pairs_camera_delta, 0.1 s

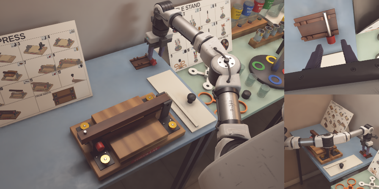R 59 -176 1241, -11 67 74, 86 -30 41, 44. Base. Camera 1666, 12 -66 -74

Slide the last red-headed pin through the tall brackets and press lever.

position x=-2 y=+6 z=+8 rotation rx=+0.5 ry=+0.0 rz=-0.1
